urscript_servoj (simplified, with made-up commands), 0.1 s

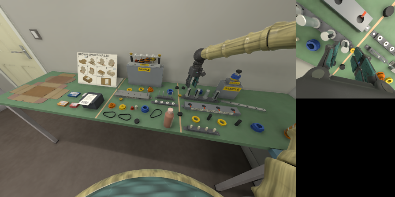R joints 137 36 23 89 -48 -64 14, 810 -393 1014, 0 0 -100, -9 100 0, 44. Torso joints 597. Base. Camera 135 -5 1454, 76 -4 -65, -5 -100 0
servoj([2.3960, 0.6290, 0.4005, 1.5503, -0.8342, -1.1107, 0.2520])
rq_move(154)
set_torso([0.597])
set_base([0.000, 0.000, 0.0000])

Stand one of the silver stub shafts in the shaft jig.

servoj([2.3908, 0.6286, 0.3994, 1.5490, -0.8350, -1.1058, 0.2512])
